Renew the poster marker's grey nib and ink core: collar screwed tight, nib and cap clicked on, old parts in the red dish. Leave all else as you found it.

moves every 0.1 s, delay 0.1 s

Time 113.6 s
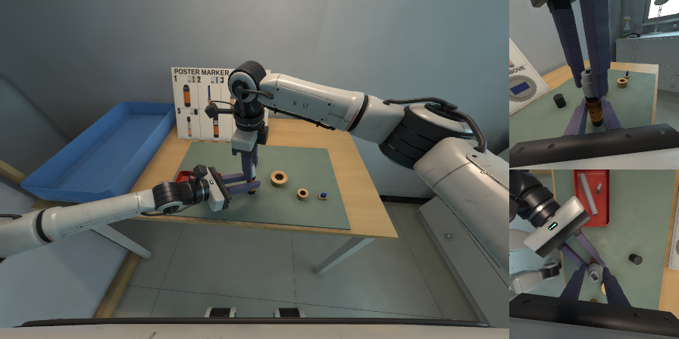C549 R497601335500600500516500599041e564541303 L501613338580537548552500414029e385570268 E500549

R500500500500447500500
R500500500500447500500
R500501500500447500500
R500501500500447500500
R500500500500447500500
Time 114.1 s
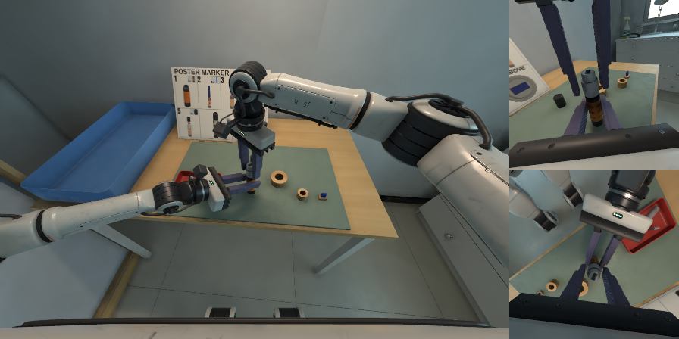C549 R497601335500600500425499567041e565540303 L501613338580537548552500414029e385570268 E500549

R500500501500447500500
R500500501500447499500
R500500500500447499500
R500500500500446500500
R500501500500447500500
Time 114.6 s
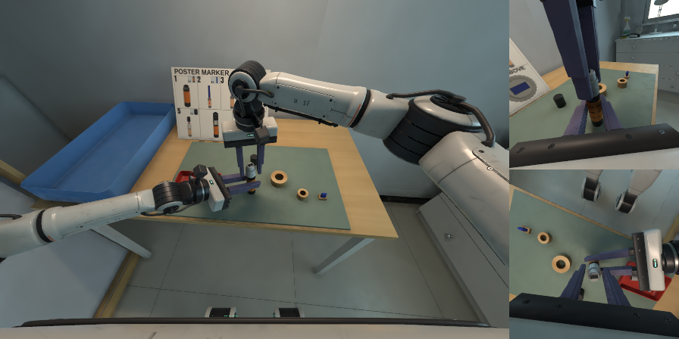C549 R497601335500600500404500473041e564539303 L501613338580537548552500414029e385570268 E500549

R500501500500449500500
R499500500500465500500
R500500501500486500500
R500500501500497500500
R500500500500500500460
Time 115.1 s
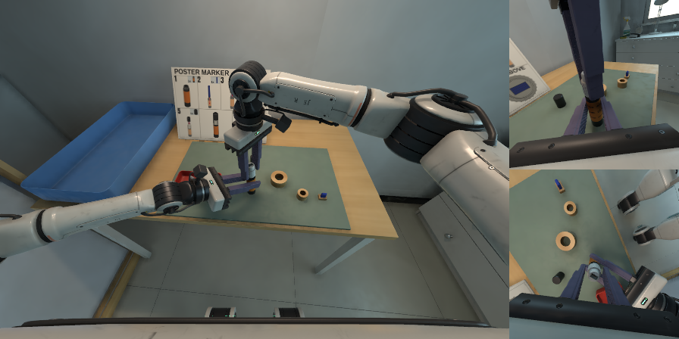C549 R497601336500600500437500422041e565538303 L501613338580537548552500414029e385570268 E500549

R500500500
hold
hold
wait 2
R500500500500501500500
R500500500500518500500
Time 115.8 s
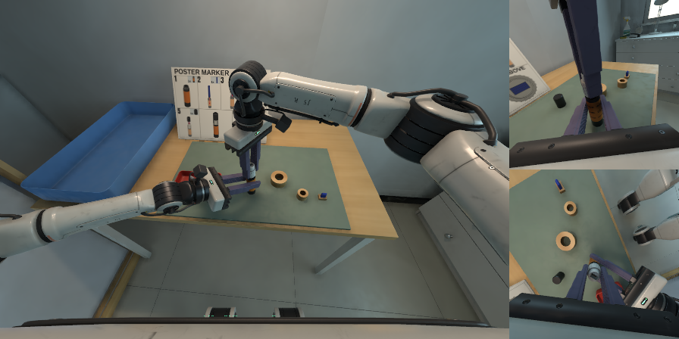C549 R497601336500600500437500422029e565538303 L501613338580537548552500414029e385570268 E500549

R500500500500539500500e499505500
R500500500500550500500
R500500500499553500500
R500500500499554500500
R500500500500553500500
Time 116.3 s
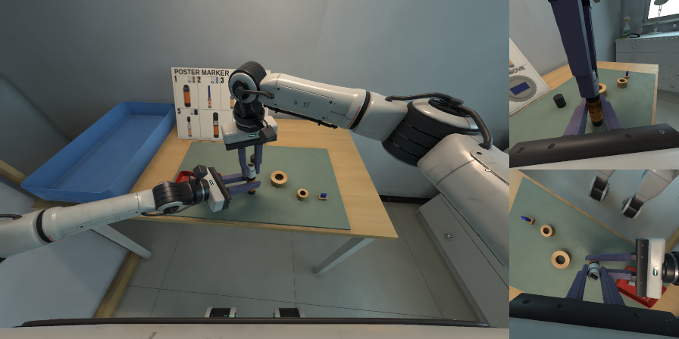C549 R497602336500600500402500479029e564540303 L501613338580537548552500414029e385570268 E500549

R500500500500553500500
R500501500499553501500
R500501500499553501500
R500500500500553500500
R499500500500553500500
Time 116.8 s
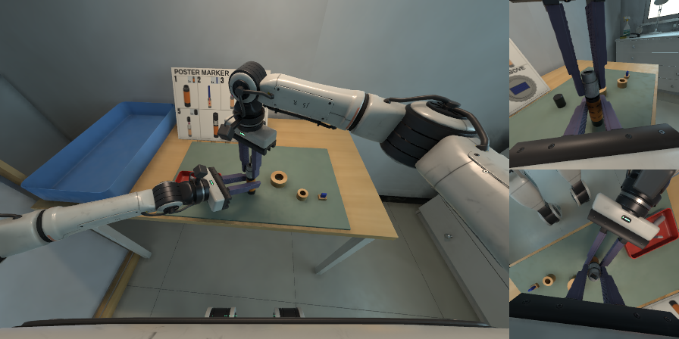C549 R497602336500600500430500571029e564541303 L501613338580537548552500414029e385570268 E500549

R499500500500553500500
R500500500500554501500
R500500500500554501500
R500500500500553501500
R499500500500553500500
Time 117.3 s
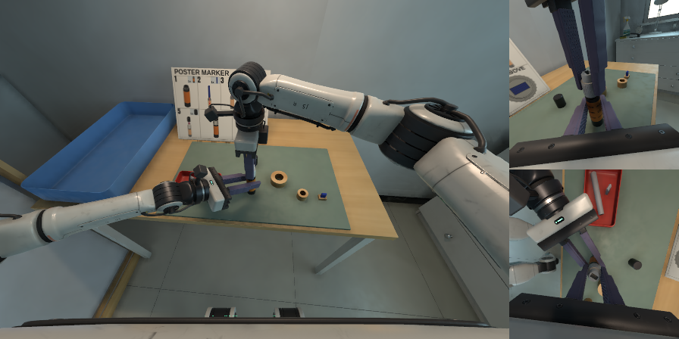C549 R497602335500600500523500597029e564542303 L501613338580537548552500414029e385570268 E500549

R499500500500553501500e498508500
R499500501500553501500
R500500501500553501500
R499500501500553501500
R499500500500553501500
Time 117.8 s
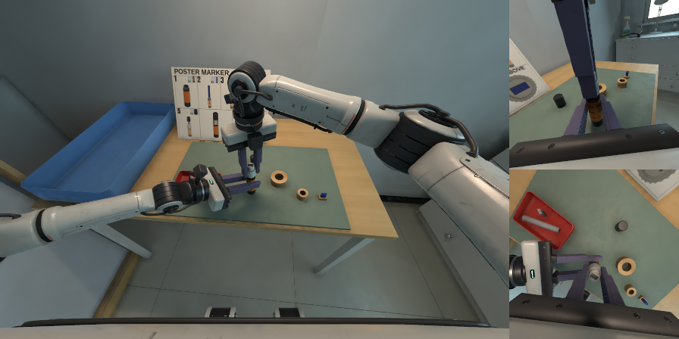C549 R497602335501600500594499534029e563544303 L501613338580537548552500414029e385570268 E500549

R499500500500553501500
R499500500500553501500
R500500501500554501500
R500500501500554501500
R500500501500553500500
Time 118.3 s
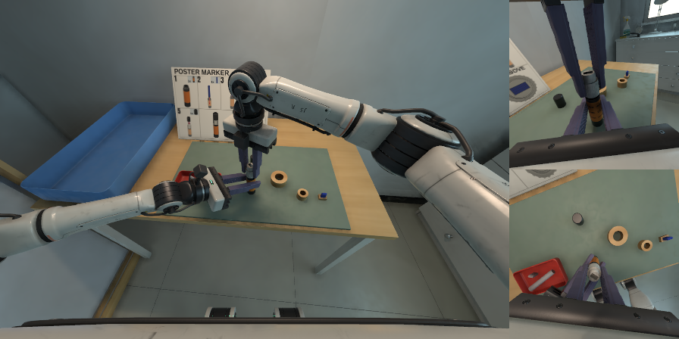C549 R497602335500600500579500438029e563546303 L501613338580537548552500414029e385570268 E500549

R499500501500553500500
R500500500501552500500
R500500500501535500500
R500500501500514501500
hold
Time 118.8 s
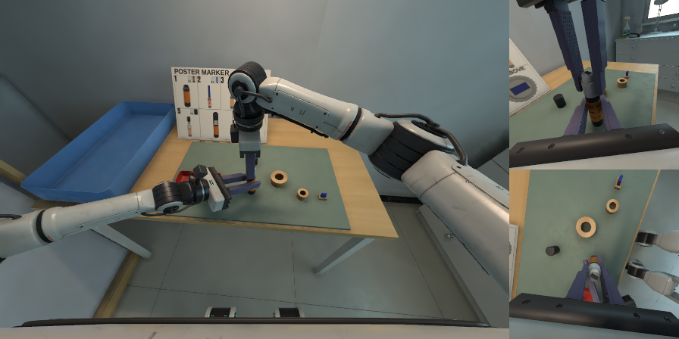C549 R497602335500600500501500400029e563548302 L501613338580536548552501414029e385570268 E500549

hold
R500500500501500500512
hold
R500500501500500500500
hold
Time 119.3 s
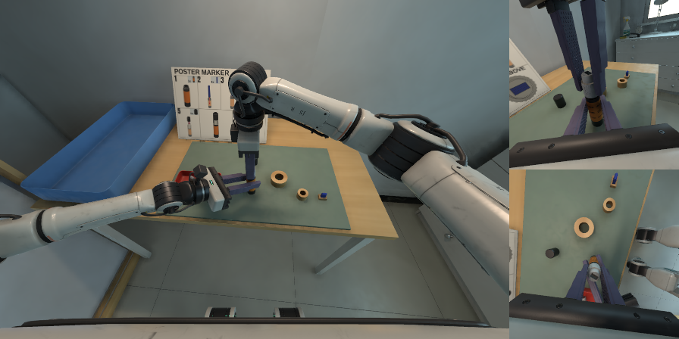C549 R497602335500600500499500400040e563548302 L501613338580536548552500414029e385570268 E500549

R500501500500498500500
R500501499500482500500
R500500500500461500500
R500500501500450500500
R500500501500447500500
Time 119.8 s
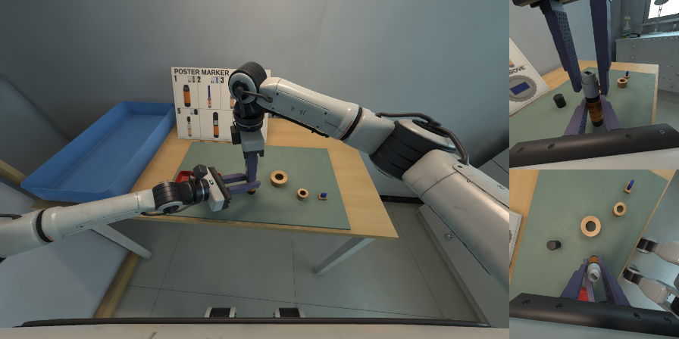C549 R497602335500600500527500404041e563547303 L501613338580537548552500414029e385570268 E500549

R500500500500447500500
R500500500500447500500
R500500500500447500500
R500500500500447500500
R500500500500447501500
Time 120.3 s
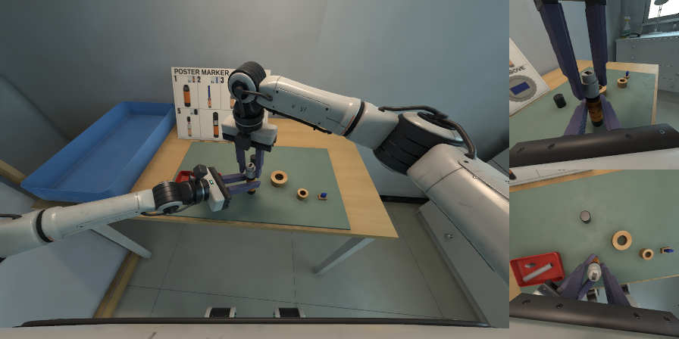C549 R497602335500600500596500471041e563544303 L501613338580537548552500414029e385570268 E500549

R500501501500447501500
R500501501500447500500
R500500500500447500500
R500499500500447500500
R500500500500447500500
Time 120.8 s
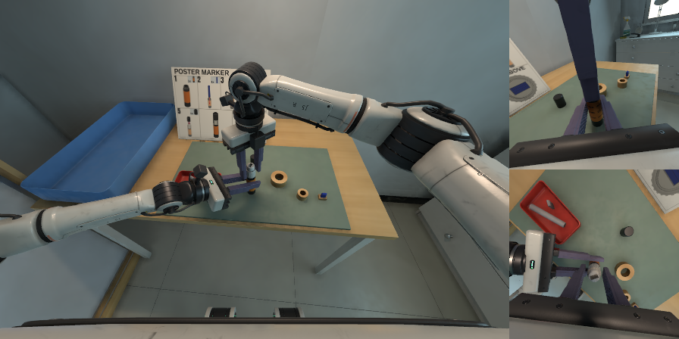C549 R497602335500600500576500565041e564542303 L501613338580537548552500414029e385570268 E500549

R500501500500447500500
R500501501500447500500
R500500501500447500500
R500500500500446500500
R500500500500446500500
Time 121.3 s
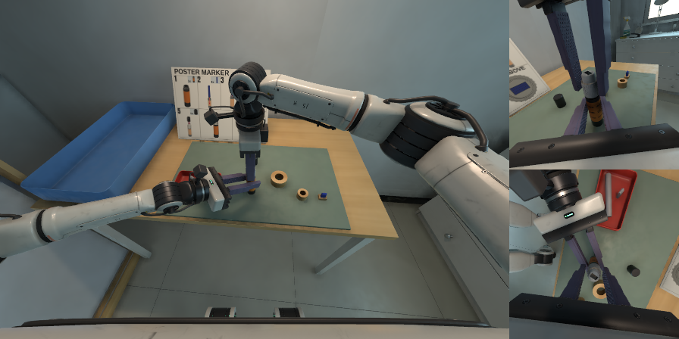C549 R497602336500600500486500599041e564541303 L501613338580537548552500414029e385570268 E500549

R500500500500447500500
R500500500500447500500
R500500500500447500500
R500500501500447500500
R500500501500447500500
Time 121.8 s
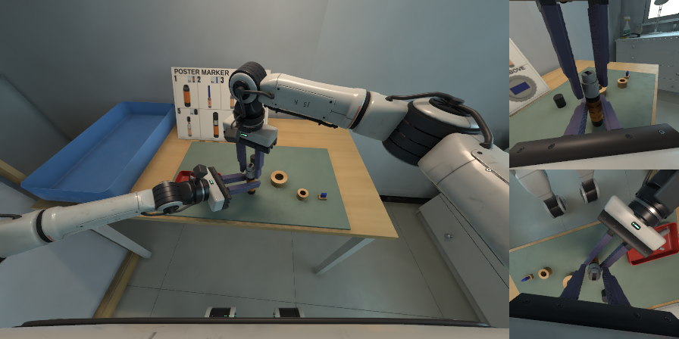C549 R497602335500600500409500541041e565539303 L501613338580537548552500414029e385570268 E500549

R500500500500447500500
R500501500500447500500
R500501500500447500500
R500500500500449500500
R500500500500465500500
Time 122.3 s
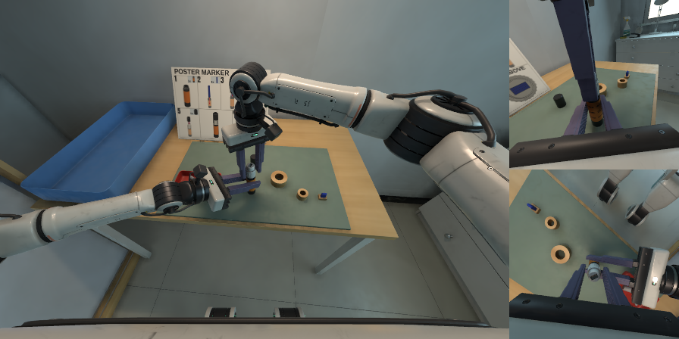C549 R497602335499600500416499445041e565538303 L501613338580537548552500414029e385570268 E500549

R500500501500486499500
hold
R500500500500500500460
hold
hold
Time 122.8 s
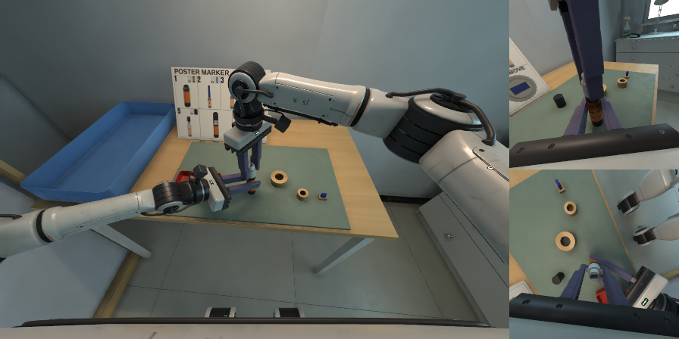C549 R497602336500600500437500422041e564538303 L501613338580536548552500414029e385570268 E500549

hold
hold
hold
R500500500500502500500
R500500500500518500500e499505500
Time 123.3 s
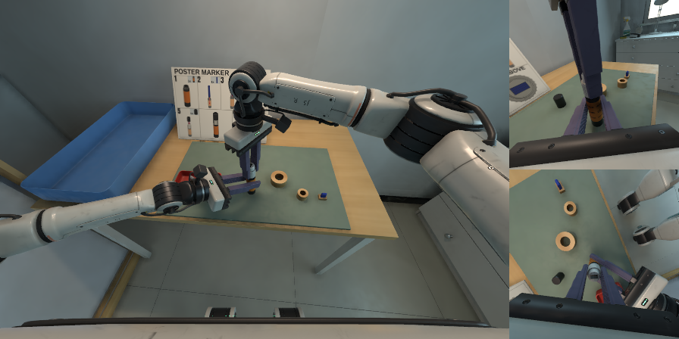C549 R497602335500600500437500422030e564538303 L501613338580536548552500414029e385570268 E500549

R500500500500539500500
R500500500500550500500
R500500500500553500500
R500500501500553500500
R500500500500553500500
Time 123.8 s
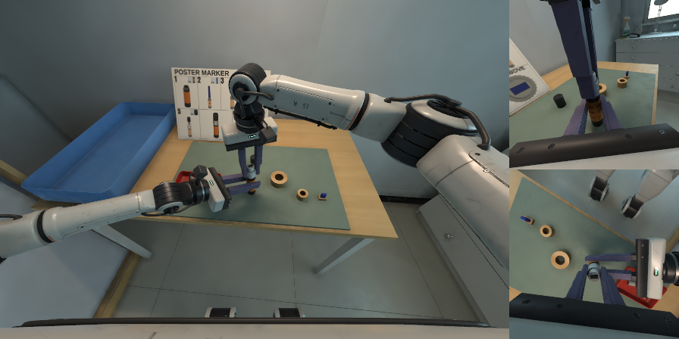C549 R497602335500600500402500480030e564540303 L501614338580536548552500414029e385570268 E500549

R500500500500553500500
R500500500500553500500
R500500500500553500500
R500500500500553501500
R500500500500553501500
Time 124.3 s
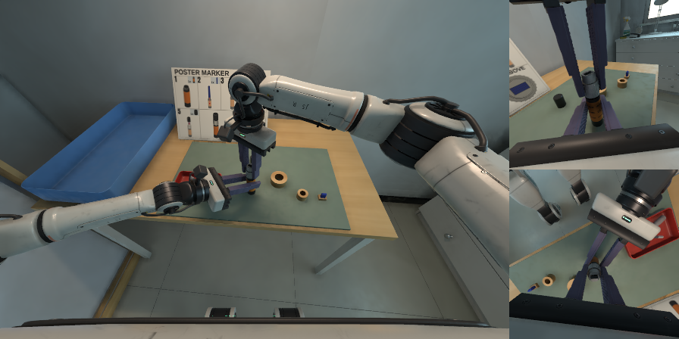C549 R497602335500600500430500571030e564541303 L501614338580537548552500414029e385570268 E500549

R500500500499554500500
R499500500499554500500
R500500500500553501500
R500500500500553501500
R500500500500553501500
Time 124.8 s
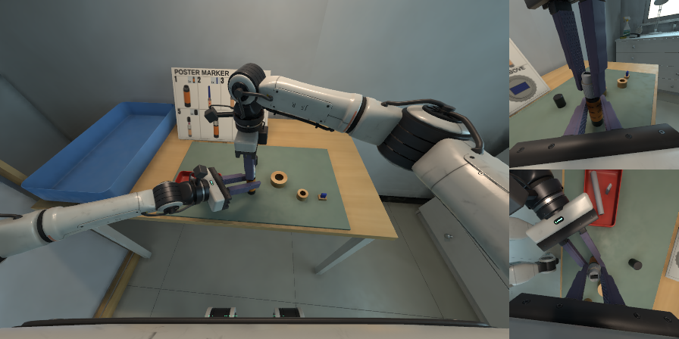C549 R497602335500600500523500597030e564542303 L501614338580537548552500414029e385570268 E500549

R499500500500553500500
R499500500500553500500
R500500500500553501500
R500500500500553501500
R500500500500554501500e499507500
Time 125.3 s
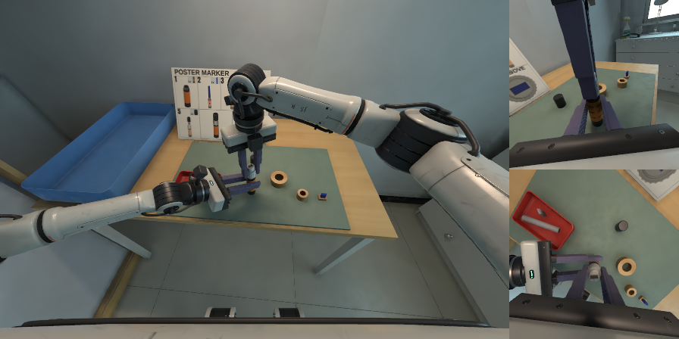C549 R497602335501600500594499534030e564544303 L501614338580537548552500414029e385570268 E500549

R499500500500554500500
R499500501500553501500
R500500501500553501500
R500500500500553501500
R499500500500553500500
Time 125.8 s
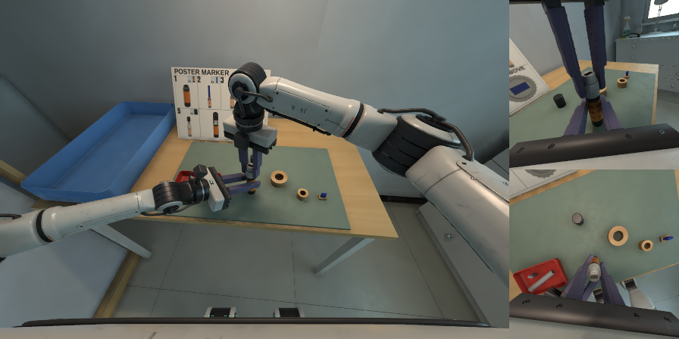C549 R497602335500600500579500438030e563546303 L501613338580537548552500414029e385570268 E500549

R499500500500553500500
R500500500500552500500
R500500500500535501500
R500500501500514501500
hold
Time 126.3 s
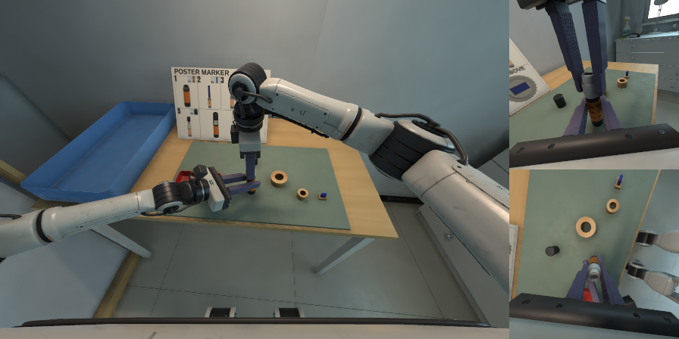C549 R497602335500600500501500400030e563548302 L501613338580537548552500414029e385570268 E500549

hold
R499500500500500500511
hold
hold
hold
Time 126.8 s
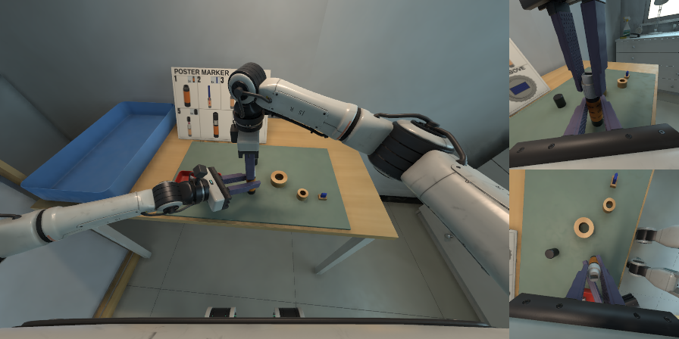C549 R497602335500600500499500400030e562548302 L501613338580536548552500414029e385570268 E500549

R500501501500498500500
R501501501500482500500
R500500500500461500500
R500500500500450500500
R500500500500447500500
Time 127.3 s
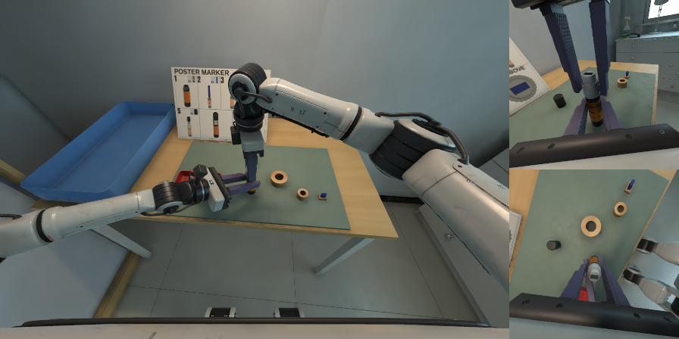C549 R497602336500600500527500404041e563547303 L501613338580537548552500414029e385570268 E500549

R501500500500447501500
R500500500500447501500
R500501500500447500500
R500500501500447500500
R500500501500447500500
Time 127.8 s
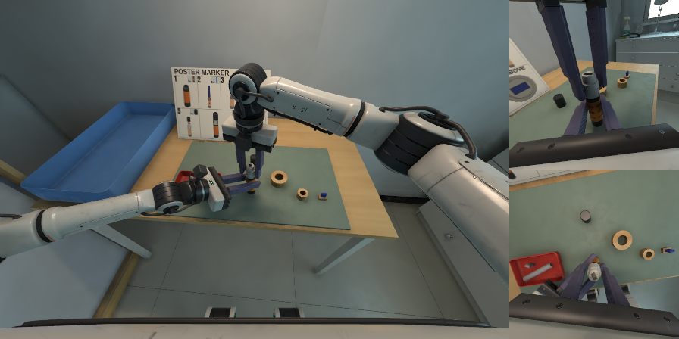C549 R497602335500600500596500471041e564545303 L501613338580537548552500414029e385570268 E500549

R500500500500447500500
R500500500500447500500
R500500501500447500500
R500500501500447500500
R500501500500447500500e500501500
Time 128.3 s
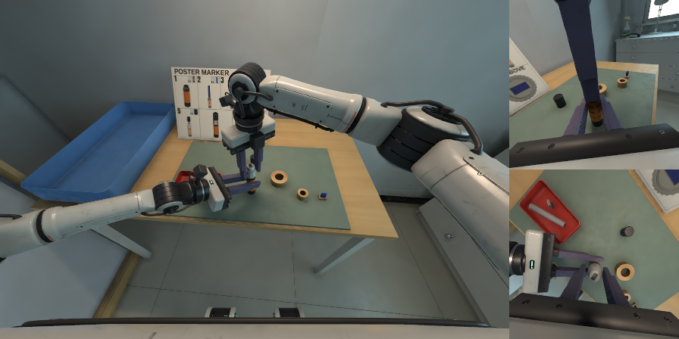C549 R497602336500600500576500565041e564542303 L501613338580537548552500414029e385570268 E500549

R500501500500447501500
R500500500500447501500
R500500500500447500500
R500500500500447499500
R500500500500447500500
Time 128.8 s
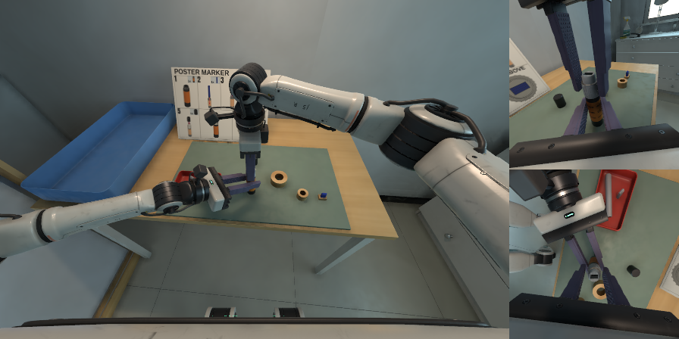C549 R497602335500600500486500599041e564542303 L501613338580537548552500414029e385570268 E500549

R500500501500447500500
R501500501500447500500
R500500500500447500500
R500500500500447500500
R499500500500446500500
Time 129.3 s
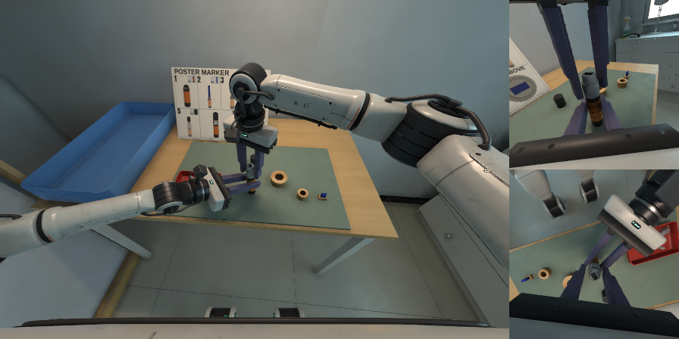C549 R497602336500600500409500542041e565540303 L501613338580537548552500414029e385570268 E500549

R500501500500447500500
R500501500500447500500
R500500500500447500500
R500500500500448500500
R500500501500465500500
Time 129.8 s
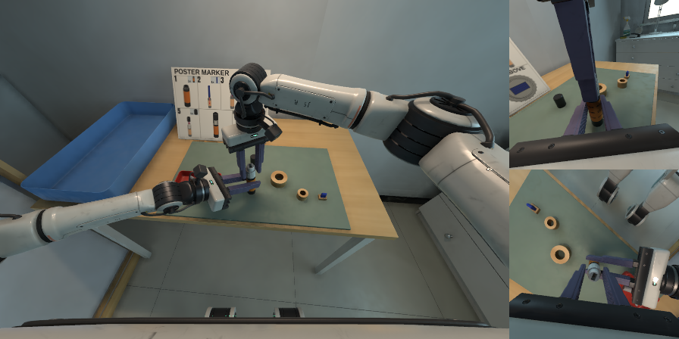C549 R497602335499600500416499446041e565539303 L501613338580537548552500414029e385570268 E500549

R500500501500486500500
hold
R500500500500500499460
hold
hold
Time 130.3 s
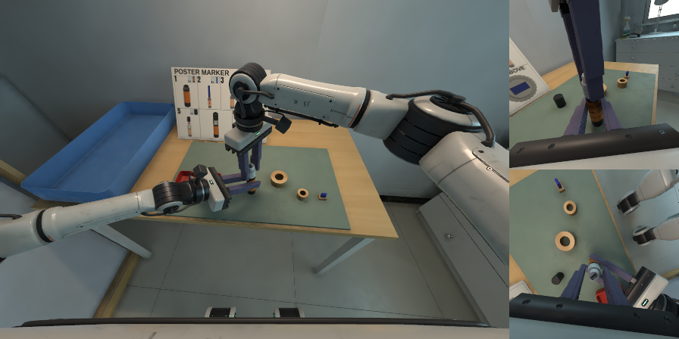C549 R497602335500600500438500422041e564539303 L501613338580537548552500414029e385570268 E500549

hold
R500500500500502501500
R500501500500518500500
R500501500500540500500
R500501500500551500500
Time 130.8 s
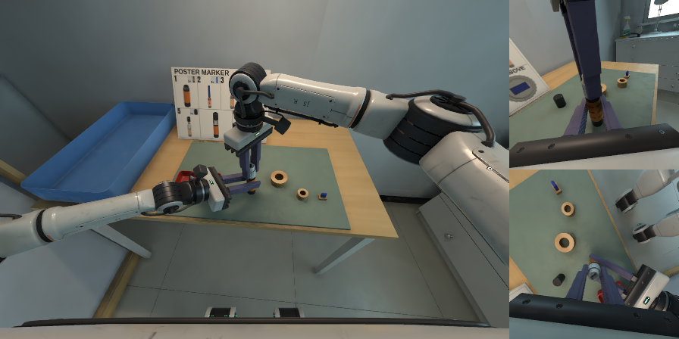C549 R497602336500600500429500429030e564539303 L501613338580537548552500414029e385570268 E500549

R500501500500553500500
R500501500500554500500
R500501500500554500500e499505500
R500501500500554500500
R500501500500554500500
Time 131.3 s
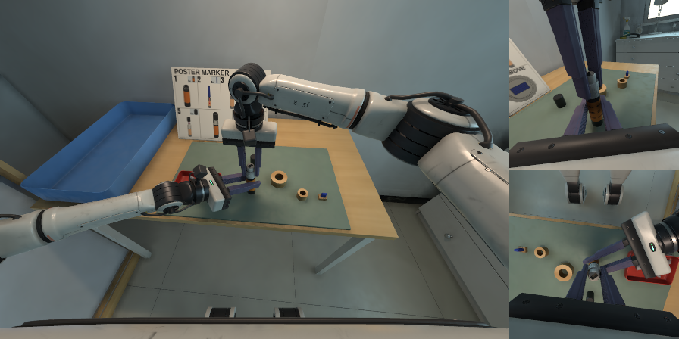C549 R497602336500600500402500521030e564540303 L501613338580536548552500414029e385570268 E500549

R500501500500554501500
R500501500500554501500
R500501500499554500500
R499501500499553500500
R499501500500553501500
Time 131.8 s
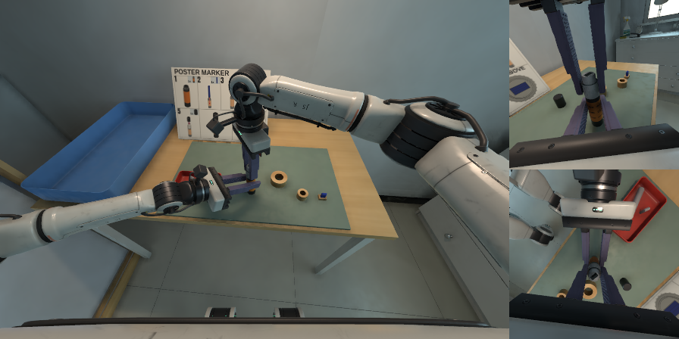C549 R497602336500600500466500594030e564541303 L501613338580537548552500414029e385570268 E500549

R499501500500554501500
R499501500500554501500
R499501500500554501500
R499501501500554501500e501507499
R500501501500554501500
